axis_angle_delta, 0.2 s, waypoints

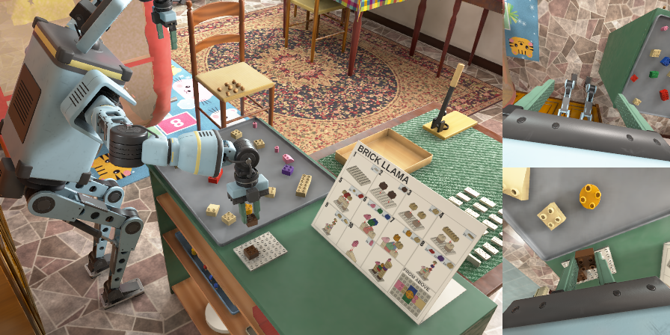R 313 -746 70, -3 -18 -98, 99 -16 0, 30. L 432 17 317, 0 0 -100, 0 -100 0, 110. Base. Camera -224 -1574 1036, 43 66 -62, 84 -55 0

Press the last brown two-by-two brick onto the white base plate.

right position: 1.1 -4.9 -0.4; rotation: -0.09 0.01 1.00 6.1; gripper: 2.0
left position: 0.0 0.0 0.0
base: 0.0 0.0 0.0
